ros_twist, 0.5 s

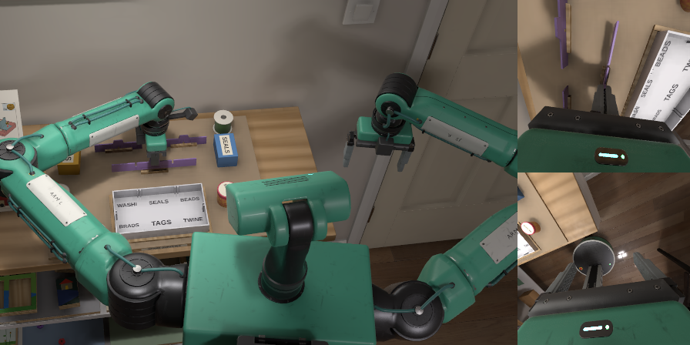R 452 -217 304, 0 0 -100, 0 -100 0, 110. L 609 281 61, -1 1 -100, -98 -21 1, 2. Base. Camera -623 136 1570, 63 -6 -78, 3 -99 10

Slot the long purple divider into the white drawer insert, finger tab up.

right_twist: {linear: {x: -0.001, y: 0.000, z: 0.000}, angular: {x: 0.00, y: 0.00, z: 0.00}}
right_gripper: {position: 0.110}
left_twist: {linear: {x: -0.149, y: -0.035, z: 0.068}, angular: {x: 0.00, y: 0.00, z: 0.00}}
left_gripper: {position: 0.000}
cmd_vel: {linear: {x: 0.000, y: 0.000}, angular: {z: 0.000}}
